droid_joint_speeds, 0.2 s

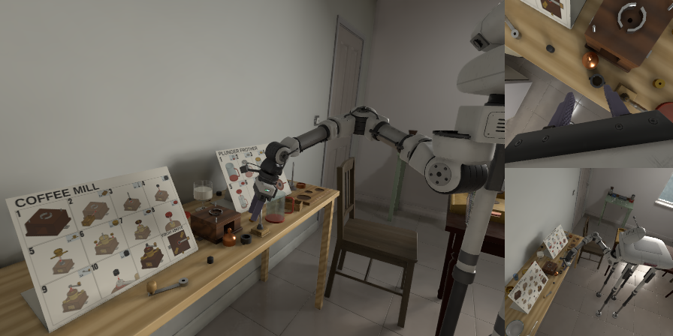R joints 48 109 -104 107 -83 53 26, 788 68 118, 28 19 -94, 53 -85 -1, 54. Torso joints 642. Base. Camera 446 849 490, 40 -88 -24, -91 -42 3

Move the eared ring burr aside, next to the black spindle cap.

[-0.15, -0.17, -0.08, -0.06, -0.55, 0.08, 1.02, 0.51, 0.005, 0.000, 0.000, 0.00]
